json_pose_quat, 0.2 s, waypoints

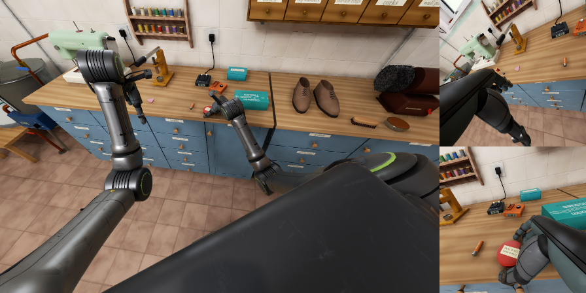R 743 -274 19, 54 44 -71, 64 -77 2, 57, tips 18 4 148, 18 107 150, 7 51 88, -12 48 79, -25 46 71. L 704 43 155, 0 0 -100, -100 0 0, 114, tips 18 13 147, 25 -124 148, 5 -124 149, -15 -125 145, -33 -123 122. Camera 124 -34 544, 55 -27 -79, -43 -90 0
{"right": {"position": [0.743, -0.274, 0.019], "rotation": [0.122, -0.869, -0.319, -0.358], "gripper": 0.057, "thumb": [0.018, 0.004, 0.148], "index": [0.018, 0.107, 0.150], "middle": [0.007, 0.051, 0.088], "ring": [-0.012, 0.048, 0.079], "little": [-0.025, 0.046, 0.071]}, "left": {"position": [0.704, 0.043, 0.155], "rotation": [0.001, 0.708, -0.707, -0.001], "gripper": 0.114, "thumb": [0.018, 0.013, 0.147], "index": [0.025, -0.124, 0.148], "middle": [0.005, -0.124, 0.149], "ring": [-0.015, -0.125, 0.145], "little": [-0.033, -0.123, 0.122]}}

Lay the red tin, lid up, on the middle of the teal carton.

{"right": {"position": [0.743, -0.274, 0.018], "thumb": [0.018, 0.006, 0.148], "middle": [0.007, 0.052, 0.088]}}
